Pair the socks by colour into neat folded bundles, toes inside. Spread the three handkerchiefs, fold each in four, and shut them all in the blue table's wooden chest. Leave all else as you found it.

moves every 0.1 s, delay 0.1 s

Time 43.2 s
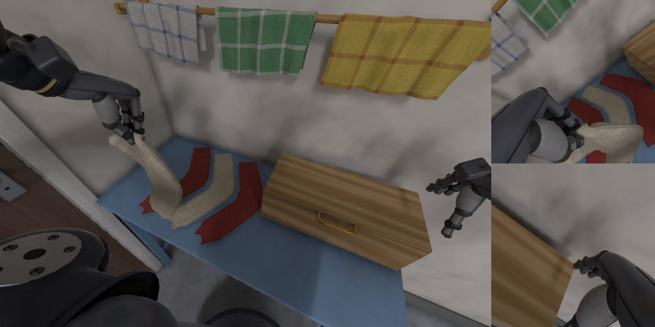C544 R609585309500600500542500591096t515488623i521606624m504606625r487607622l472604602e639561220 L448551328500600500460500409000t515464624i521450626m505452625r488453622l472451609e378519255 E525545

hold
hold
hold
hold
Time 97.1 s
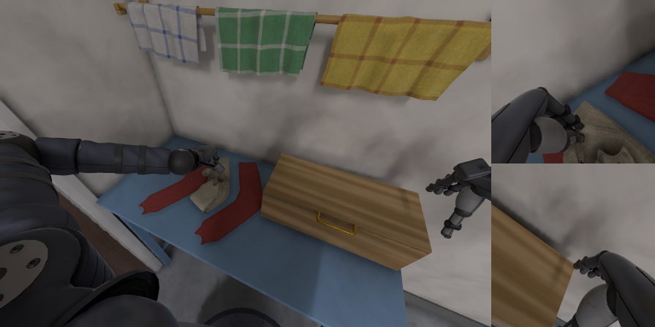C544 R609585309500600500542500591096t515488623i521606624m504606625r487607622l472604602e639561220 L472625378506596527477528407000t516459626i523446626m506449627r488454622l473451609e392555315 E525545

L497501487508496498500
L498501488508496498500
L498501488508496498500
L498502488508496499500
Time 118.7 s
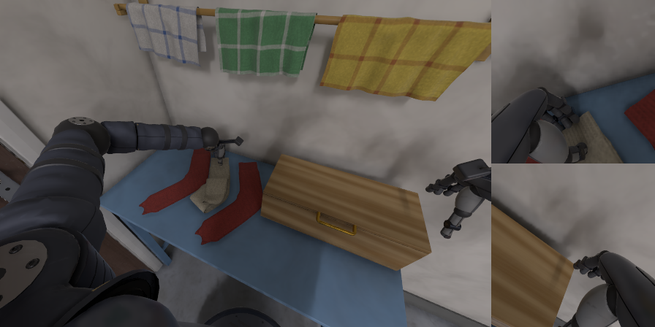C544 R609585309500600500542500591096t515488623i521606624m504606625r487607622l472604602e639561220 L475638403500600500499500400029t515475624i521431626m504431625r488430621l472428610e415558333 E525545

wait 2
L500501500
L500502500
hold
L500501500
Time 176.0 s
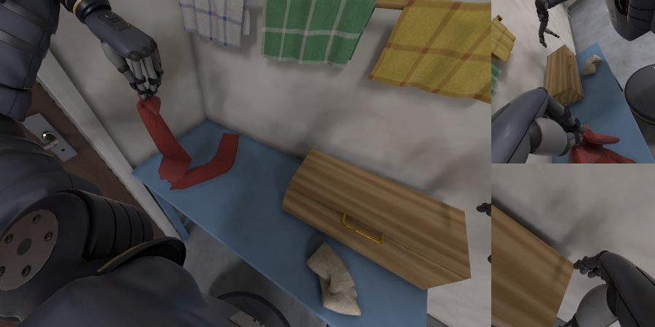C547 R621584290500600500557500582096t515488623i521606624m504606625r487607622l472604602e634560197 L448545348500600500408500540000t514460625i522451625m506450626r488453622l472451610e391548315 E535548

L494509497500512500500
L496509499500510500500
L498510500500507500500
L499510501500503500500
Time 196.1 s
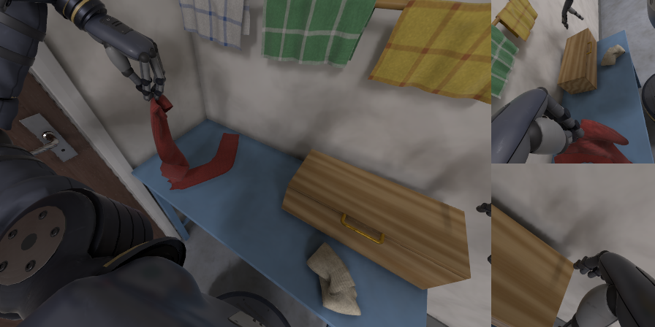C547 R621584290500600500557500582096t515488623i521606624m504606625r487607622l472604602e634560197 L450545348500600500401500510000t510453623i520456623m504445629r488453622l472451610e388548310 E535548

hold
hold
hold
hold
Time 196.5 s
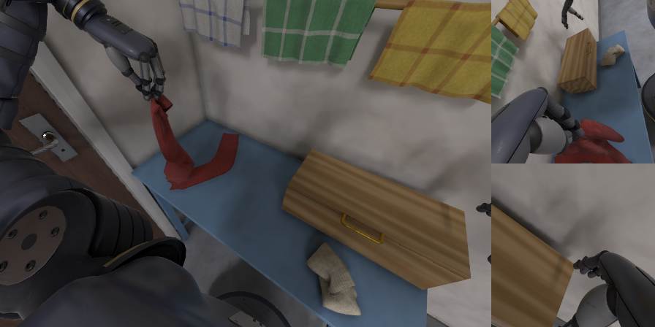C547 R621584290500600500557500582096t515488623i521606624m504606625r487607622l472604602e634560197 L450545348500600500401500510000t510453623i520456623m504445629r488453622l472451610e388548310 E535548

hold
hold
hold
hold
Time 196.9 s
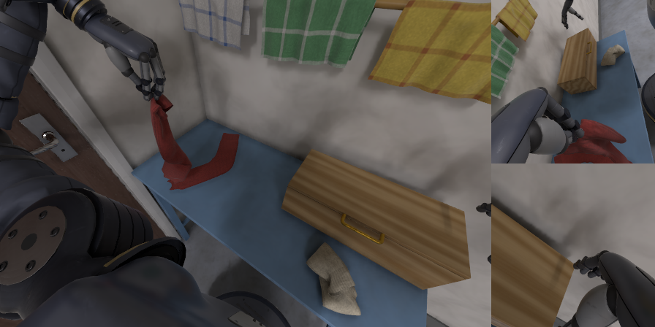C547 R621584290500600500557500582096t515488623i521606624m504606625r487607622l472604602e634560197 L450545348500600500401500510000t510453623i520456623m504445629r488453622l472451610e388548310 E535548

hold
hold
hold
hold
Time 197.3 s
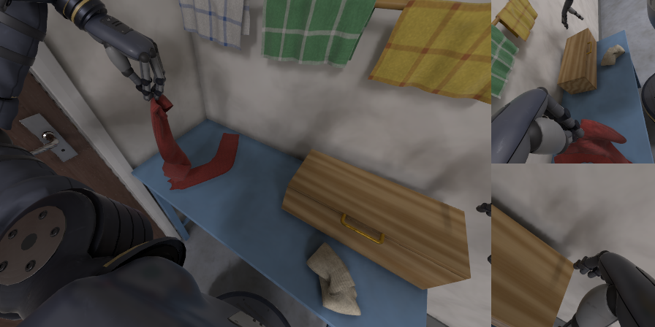C547 R621584290500600500557500582096t515488623i521606624m504606625r487607622l472604602e634560197 L450545348500600500401500510000t510453623i520456623m504445629r488453622l472451610e388548310 E535548

hold
hold
hold
hold
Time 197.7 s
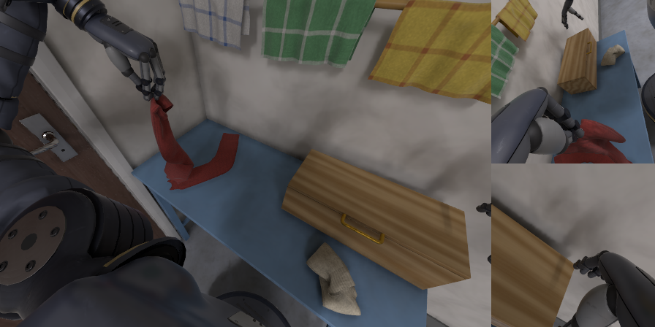C547 R621584290500600500557500582096t515488623i521606624m504606625r487607622l472604602e634560197 L450545348500600500401500510000t510453623i520456623m504445629r488453622l472451610e388548310 E535548

hold
hold
hold
hold
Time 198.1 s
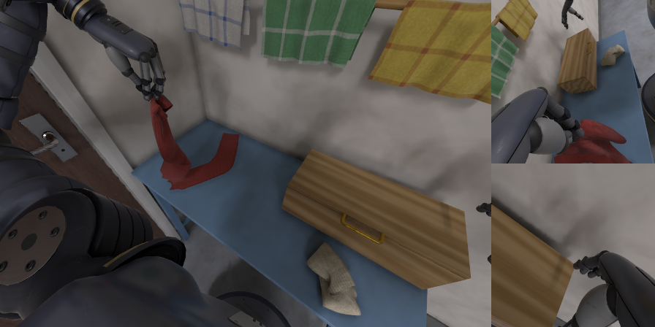C547 R621584290500600500557500582096t515488623i521606624m504606625r487607622l472604602e634560197 L450545348500600500401500510000t510453623i520456623m504445629r488453622l472451610e388548310 E535548

hold
hold
hold
hold
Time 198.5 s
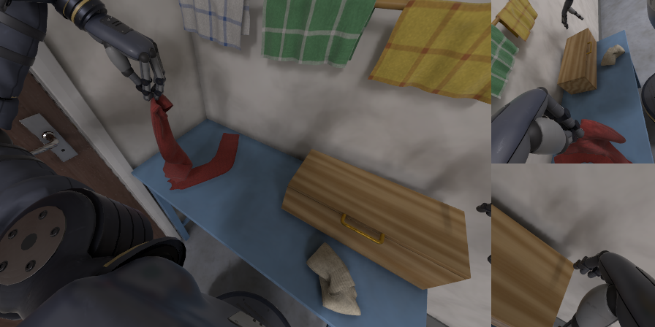C547 R621584290500600500557500582096t515488623i521606624m504606625r487607622l472604602e634560197 L450545348500600500401500510000t510453623i520456623m504445629r488453622l472451610e388548310 E535548

hold
hold
L498500499500503500500
L495500497500505500500
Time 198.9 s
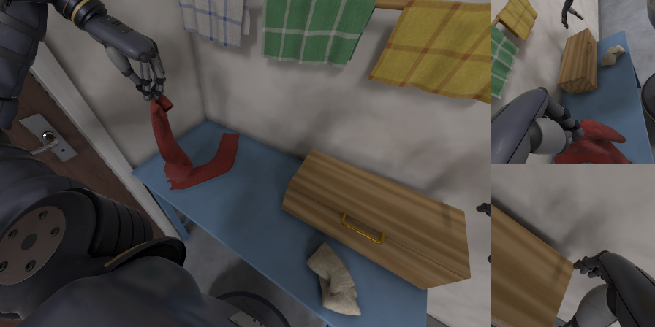C547 R621584290500600500557500582096t515488623i521606624m504606625r487607622l472604602e634560197 L450545348500600500401500512000t510453623i520456623m504445629r488453622l472451610e388548310 E535548

L493500496500507500500
L491500496500509500500
L490500495500510500500
L491501495500509500500
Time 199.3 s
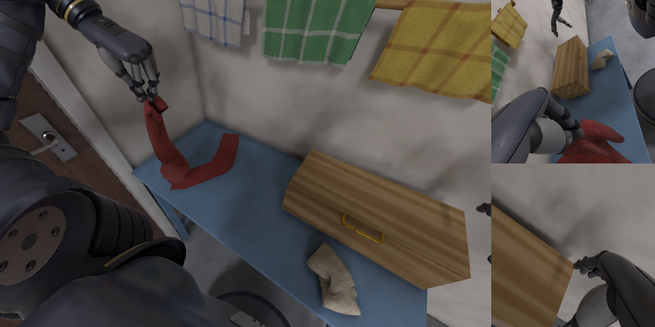C547 R621584290500600500557500582096t515488623i521606624m504606625r487607622l472604602e634560197 L446545346500600500403500525000t510453623i520456623m504445629r488453622l472451610e387549310 E535548

L492501495500508500500
L492501495500508501500
L493501495500508501500
L494502494500508500500
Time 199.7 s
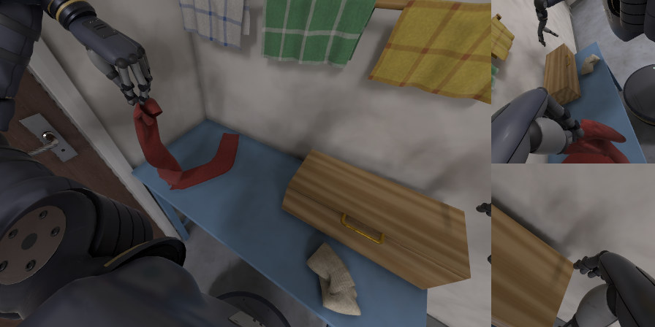C547 R621584290500600500557500582096t515488623i521606624m504606625r487607622l472604602e634560197 L443546344500600500407500537000t510453623i520456623m504445629r488453622l472451610e387549309 E535548

L494506495499507500500
L495508496499506500500
L498509498
L501509500
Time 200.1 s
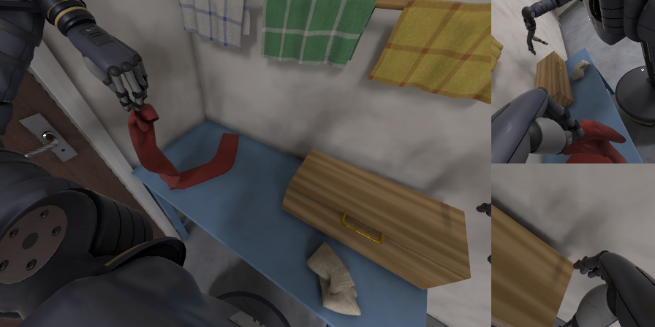C547 R621584290500600500557500582096t515488623i521606624m504606625r487607622l472604602e634560197 L441549342500600499410500545000t510453623i520456623m504445629r488453622l472451610e386549307 E535548

L504508502
L505508504
L506508505
L506508506501500500500
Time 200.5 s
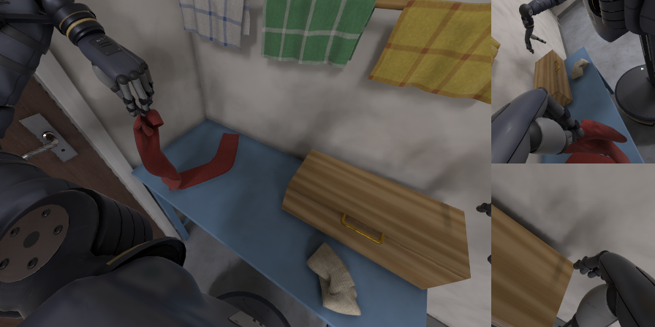C547 R621584290500600500557500582096t515488623i521606624m504606625r487607622l472604602e634560197 L443553344500600499410500544000t510453623i520456623m504445629r488453622l472451610e386549306 E535548

L507508506
L507508506
L507508506
L507508506
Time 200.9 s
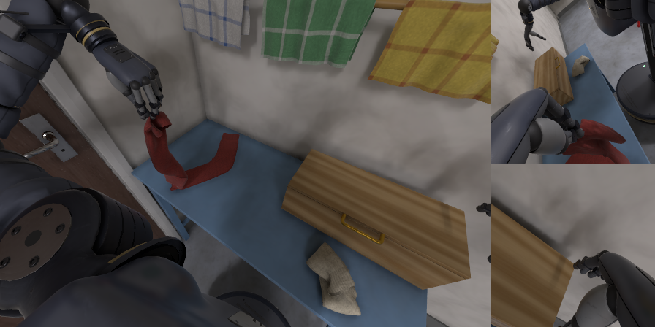C547 R621584290500600500557500582096t515488623i521606624m504606625r487607622l472604602e634560197 L446557346500600500410500545000t510453623i520456623m504445629r488453622l472451610e386549308 E535548

L506508505
L506508505
L506508505500499500500
L506508505
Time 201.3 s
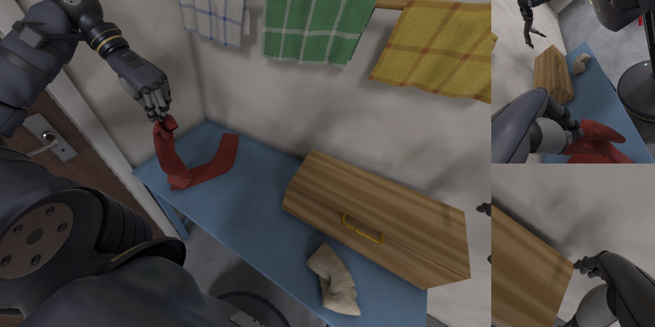C547 R621584290500600500557500582096t515488623i521606624m504606625r487607622l472604602e634560197 L449560349500600500410500544000t510453623i520456623m504445629r488453622l472451610e387549309 E535548

L506507505500498500500
L505507505
L505507505500498499500
L506507505500497499500
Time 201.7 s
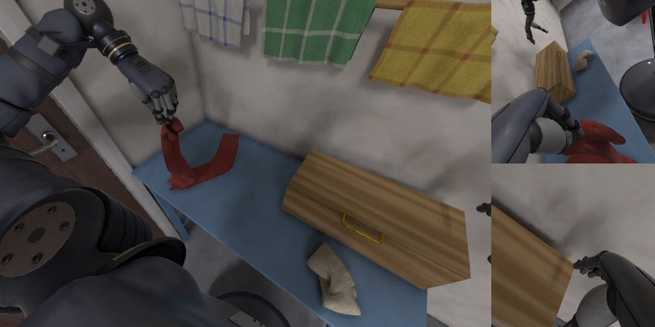C547 R621584290500600500557500582096t515488623i521606624m504606625r487607622l472604602e634560197 L451564351500600500409500542000t510453623i520456623m504445629r488453622l472451610e387548309 E535548

L506507506500497500500
L506508505500497500500
L506508505501497500500
L506507505501497500500
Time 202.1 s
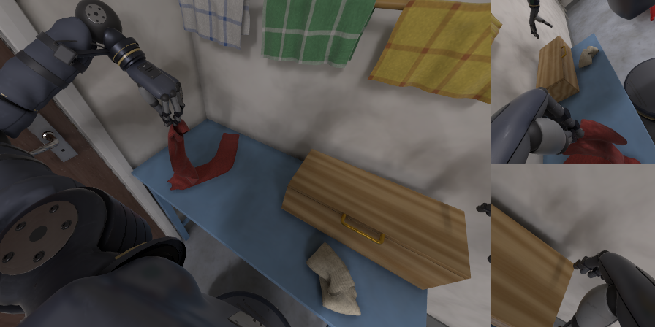C547 R621584290500600500557500582096t515488623i521606624m504606625r487607622l472604602e634560197 L454567354500600500407500537000t510453623i520456623m504445629r488453622l472451610e387548310 E535548

L506506506500497500500
L506507506500496500500
L506507506500496500500
L506507505500496500500
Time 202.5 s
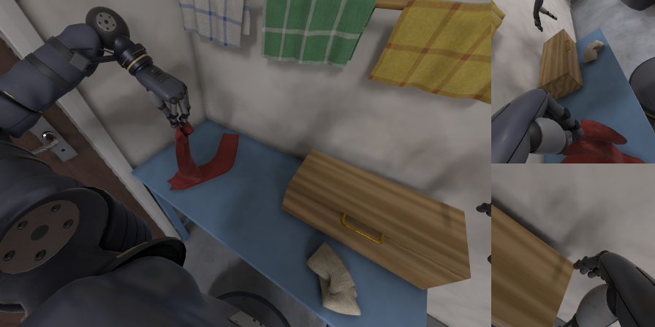C547 R621584290500600500557500582096t515488623i521606624m504606625r487607622l472604602e634560197 L457570356500600500405500532000t510453623i520456623m504445629r488453622l472451610e388548311 E535548

L505505504500497500500
L503503503500497500500
L501502502
hold
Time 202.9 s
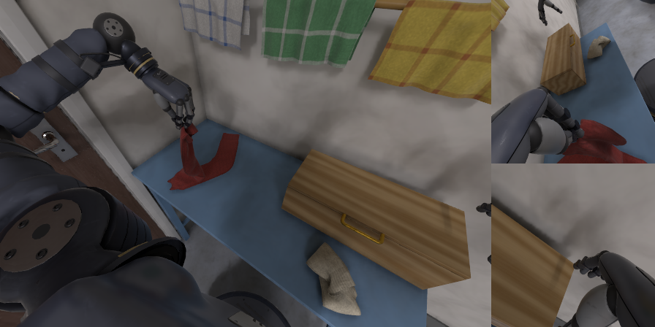C547 R621584290500600500557500582096t515488623i521606624m504606625r487607622l472604602e634560197 L458572358500600500404500528000t510453623i520456623m504445629r488453622l472451610e388548311 E535548

L500500500
hold
hold
hold
L500501501500497500500
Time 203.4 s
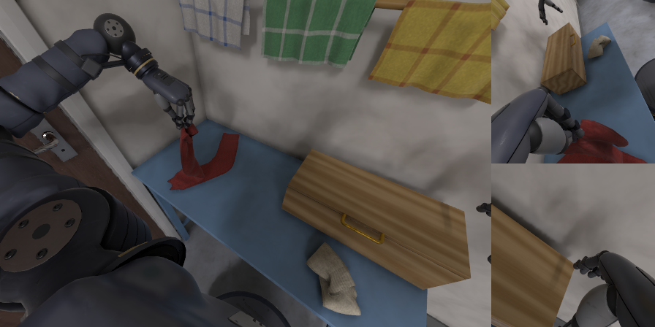C547 R621584290500600500557500582096t515488623i521606624m504606625r487607622l472604602e634560197 L458572358500600500404500528000t510453623i520456623m504445629r488453622l472451610e388548311 E535548

L501502502500494500500
L502502502500491500500
L503502503500488500500
L503503504500486500500e496503494
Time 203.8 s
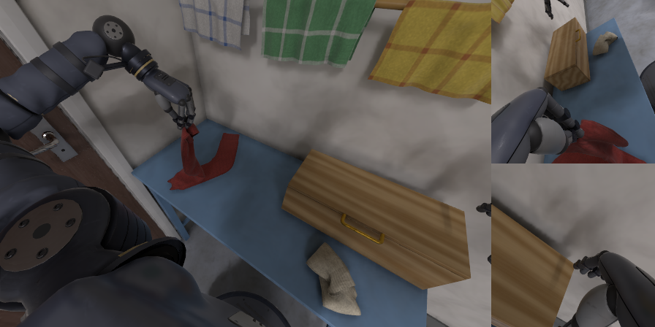C547 R621584290500600500557500582096t515488623i521606624m504606625r487607622l472604602e634560197 L459573359500600500402500517000t510453623i520456623m504445629r488453622l472451610e387548309 E535548

L503503504501486499500e496503494
L503503504501487499500e496502494
L503503504500487500500e496500495
L503503504500487500500e497500495
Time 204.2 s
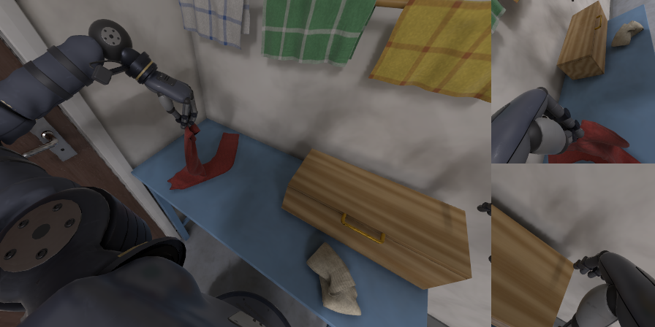C547 R621584290500600500557500582096t515488623i521606624m504606625r487607622l472604602e634560197 L460574361500600500400500496000t510453623i520456623m504445629r488453622l472451610e386548307 E535548

L503503504500487500500e497500495
L503503505500487500500e497500496
L503503505500487500500e497500496
L503504504500487500500e497500497
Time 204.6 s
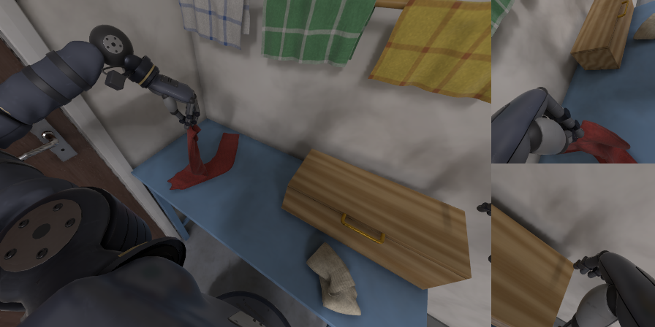C547 R621584290500600500557500582096t515488623i521606624m504606625r487607622l472604602e634560197 L462576363500600500403500476000t510452623i520456623m504445629r488453622l472451610e385548305 E535548

L503504504500487500500e498500497
L503504505501488500500e498499498
L504504505501488500500e498499499
L503504505500487500500e499499499
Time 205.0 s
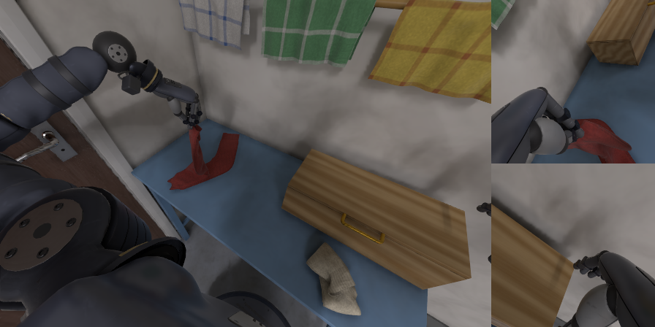C547 R621584290500600500557500582096t515488623i521606624m504606625r487607622l472604602e634560197 L463578365500600500409500458000t510452623i520456623m504445629r488453622l472451610e385548304 E535548

L503504504500486500500
L503504505500486500500
L503504505500486500500
L503504505500485500500
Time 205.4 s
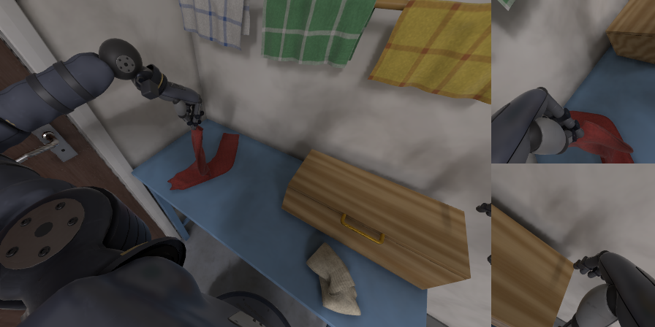C547 R621584290500600500557500582096t515488623i521606624m504606625r487607622l472604602e634560197 L464580367500600500420500439000t510452623i520456623m504445629r488453622l472451610e385548304 E535548

L503504506501485500500
L503505506500485500500
L503505505500485500500
L503505506500485500500
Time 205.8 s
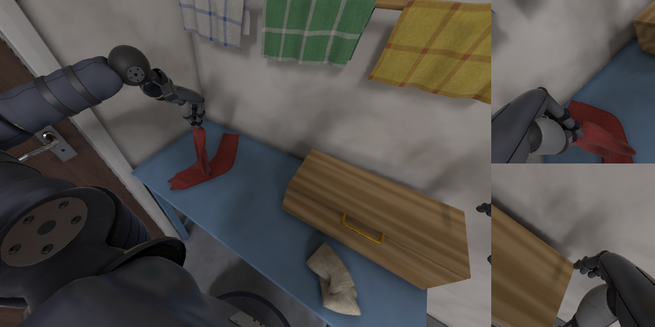C547 R621584290500600500557500582096t515488623i521606624m504606625r487607622l472604602e634560197 L466582370500600500437500423000t511452623i520456623m504445629r488453622l472451610e386547306 E535548

L503505506500486500500
L503505506500487500500
L503505506500488500500
L503506507500489500500
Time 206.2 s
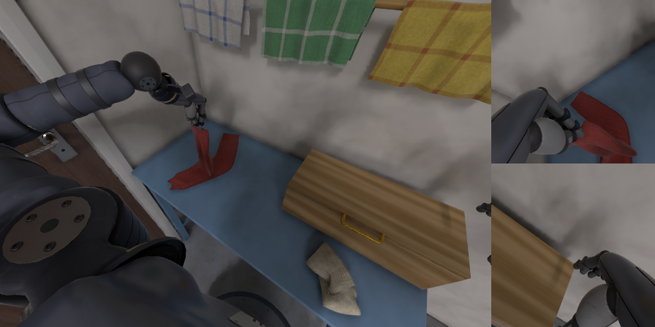C547 R621584290500600500557500582096t515488623i521606624m504606625r487607622l472604602e634560197 L467584373500600500454500411000t511452623i520456623m504445629r488453622l472451610e387547310 E535548

L503506507500490500500
L503506507500492500500
L503506507500493500500
L503507507500493500500
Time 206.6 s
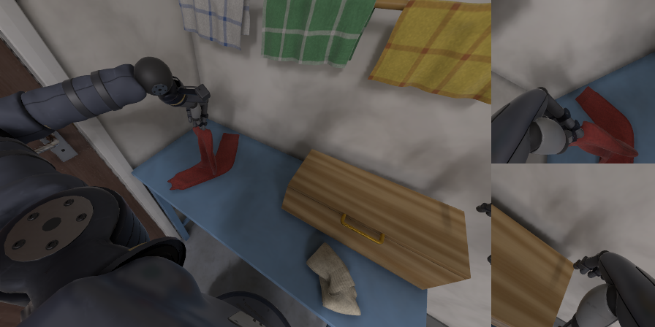C547 R621584290500600500557500582096t515488623i521606624m504606625r487607622l472604602e634560197 L468587376500600500467500405000t511452622i520456623m504445629r488453622l472451610e390547314 E535548

L503507507500493500500
L503507508500494500500
L503508508501494501500
L503508509501494501500
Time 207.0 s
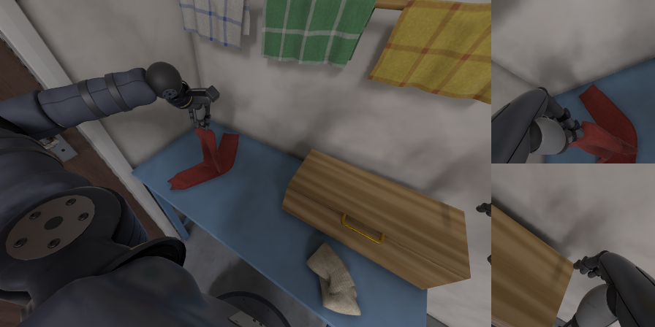C547 R621584290500600500557500582096t515488623i521606624m504606625r487607622l472604602e634560197 L469590379500600500477500403000t511452622i520456623m504445629r488453622l472451610e392548318 E535548

L504508509500495500500
L504509509500495500500
L503509509500495500500
L503509509500496500500
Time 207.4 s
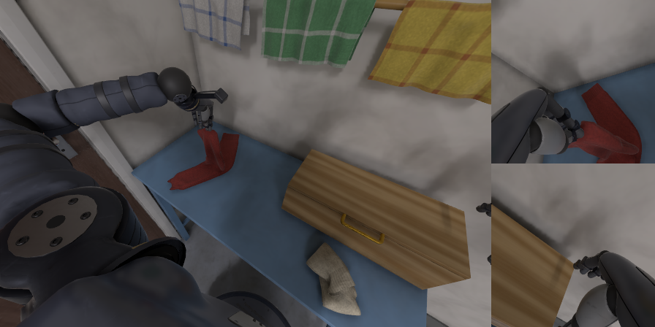C547 R621584290500600500557500582096t515488623i521606624m504606625r487607622l472604602e634560197 L471594384500600500486500401000t511452622i520456623m504445629r488453622l472451610e396548322 E535548

L503509510500496500500
L503509510500497500500
L504509510500497500500
L503508508
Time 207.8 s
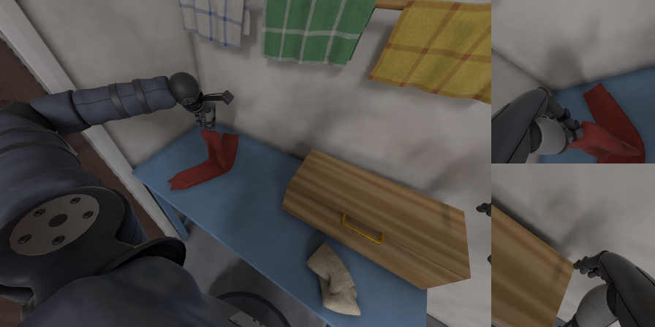C547 R621584290500600500557500582096t515488623i521606624m504606625r487607622l472604602e634560197 L472598388500600500491500400000t511452622i520456623m504445629r488453622l472451610e399549326 E535548

L502506505
L500503503
L500500501
hold
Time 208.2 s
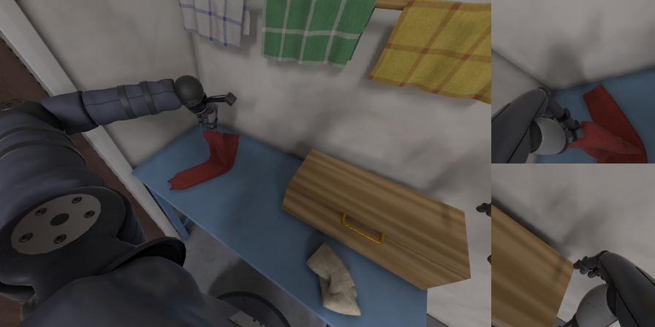C547 R621584290500600500557500582096t515488623i521606624m504606625r487607622l472604602e634560197 L473600390500600500492500400000t511452622i520456623m504445629r488453622l472451610e400550327 E535548

hold
hold
hold
hold
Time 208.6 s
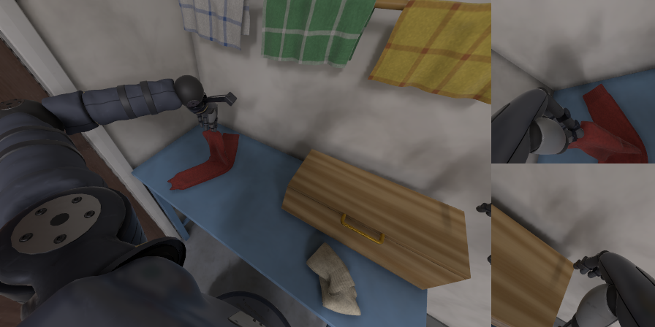C547 R621584290500600500557500582096t515488623i521606624m504606625r487607622l472604602e634560197 L473600390500600500492500400000t511452622i520456623m504445629r488453622l472451610e400550327 E535548

hold
L501502502501500500500
L502503504503500499500
L502505507505501499500
L502506509506502499500
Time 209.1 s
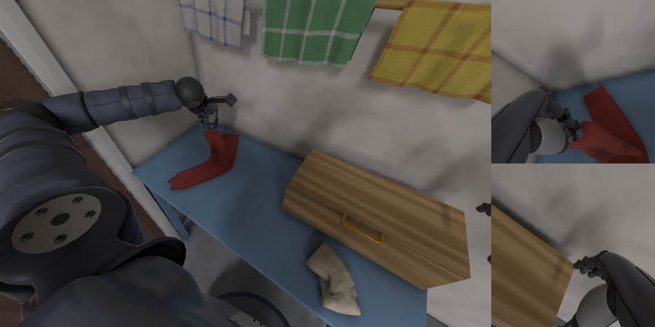C547 R621584290500600500557500582096t515488623i521606624m504606625r487607622l472604602e634560197 L474601392501600503492503400000t511452622i520456623m504445629r488453622l472451610e400550327 E535548

L503507509506502499500
L503507508506501500500
L503507509507501500500
L503507509507502499500
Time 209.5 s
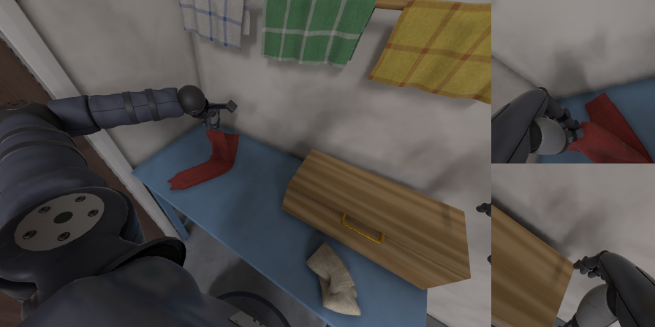C547 R621584290500600500557500582096t515488623i521606624m504606625r487607622l472604602e634560197 L475604396501599513489513401000t511452622i520456623m504445629r488453622l472451610e400551327 E535548

L503508508506502499500
L503507508507502499500
L503507509507501499500
L502508509507501499500
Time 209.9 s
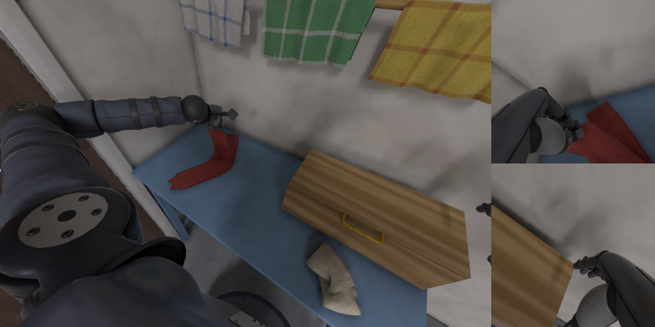C547 R621584290500600500557500582096t515488623i521606624m504606625r487607622l472604602e634560197 L476608400503597523486523404000t511452623i520456623m504445629r488453622l472451610e401552328 E535548

L502508508507502499500
L503508508507502498500
L503508508507501498500
L503508508507501499500e503500504
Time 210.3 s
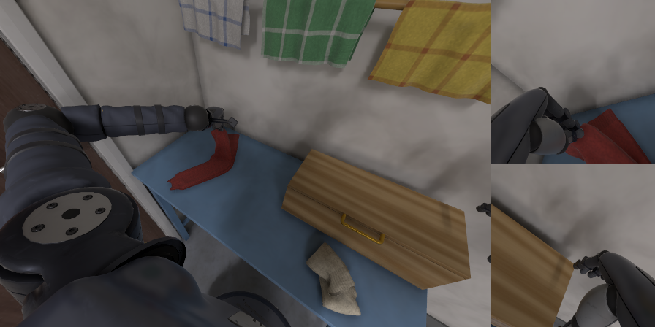C547 R621584290500600500557500582096t515488623i521606624m504606625r487607622l472604602e634560197 L478611405506594533485533407000t511452623i520456623m504445629r488453622l472451610e402554329 E535548

L502508508507501499500
L502507509507502499500
L502509508507502499500
L502508508507501498500
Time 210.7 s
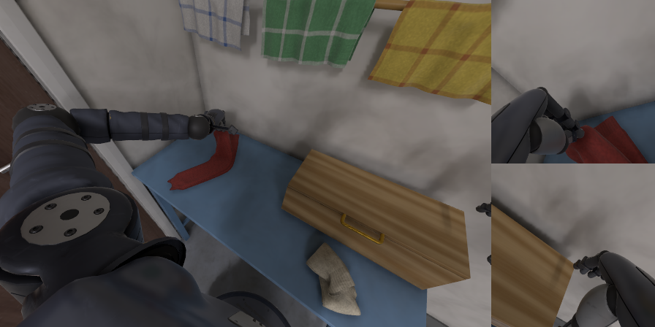C547 R621584290500600500557500582096t515488623i521606624m504606625r487607622l472604602e634560197 L479615409508590542483543411000t511452623i520456623m504445629r488453622l472451610e404555330 E535548

L502509507507501498500
L503509508507502498500
L503509508507502498500
L502509508507501499500
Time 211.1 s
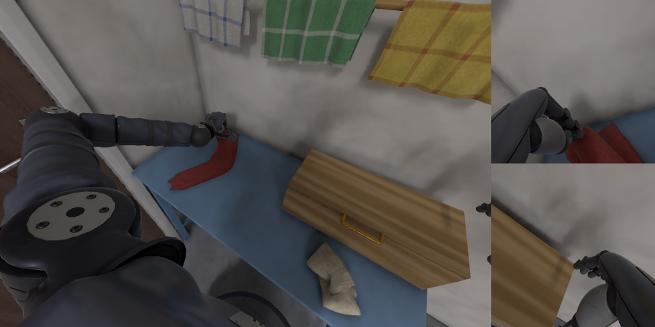C547 R621584290500600500557500582096t515488623i521606624m504606625r487607622l472604602e634560197 L480619413512585552483553417000t511452623i520456623m504445629r488453622l472451610e406558332 E535548

L502509508508502499500
L502508507508502498500
L501507505506501498500
L501505504504501499500
